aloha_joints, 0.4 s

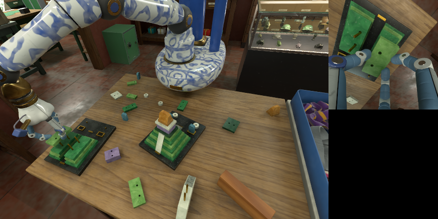R joints 20 64 -19 53 19 66 54, 614 -284 899, 0 2 -100, 1 -100 -2, 35, tips 0 -33 146, 16 15 144, -17 15 144. Torso joints 571. Base. Camera 777 231 1318, -65 -31 -69, -37 93 -7
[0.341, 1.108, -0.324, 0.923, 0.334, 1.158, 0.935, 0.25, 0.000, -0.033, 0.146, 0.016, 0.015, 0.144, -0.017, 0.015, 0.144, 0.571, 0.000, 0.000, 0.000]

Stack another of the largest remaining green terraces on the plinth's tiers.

[0.344, 1.126, -0.321, 0.921, 0.336, 1.143, 0.933, 0.15, 0.000, -0.018, 0.141, 0.010, 0.006, 0.141, -0.011, 0.006, 0.141, 0.571, 0.000, 0.000, 0.000]
